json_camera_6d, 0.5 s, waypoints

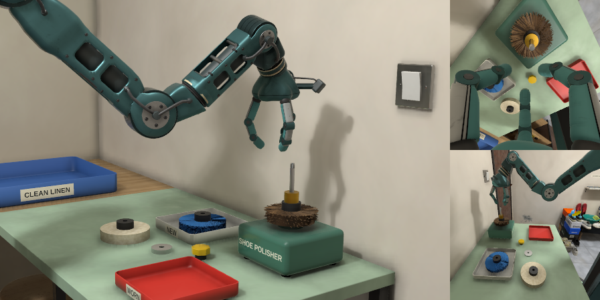R 109 -18 1370, 2 98 22, -59 19 -78, 46, tips 0 -31 152, 27 16 152, -28 16 153. Base. Camera 479, 1 -99 -17
{"arm": {"position": [0.109, -0.018, 1.370], "rotation": [0.805, 0.116, -0.582, -0.593, 0.188, -0.783], "gripper": 0.046, "thumb": [0.000, -0.031, 0.152], "index": [0.027, 0.016, 0.152], "middle": [-0.028, 0.016, 0.153]}, "base": [0.000, 0.000, 0.000]}

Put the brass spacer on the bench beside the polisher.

{"arm": {"position": [0.145, 0.005, 1.360], "rotation": [0.767, 0.124, -0.629, -0.641, 0.126, -0.757], "gripper": 0.047, "thumb": [0.000, -0.031, 0.152], "index": [0.027, 0.016, 0.152], "middle": [-0.028, 0.016, 0.153]}, "base": [0.000, 0.000, 0.000]}
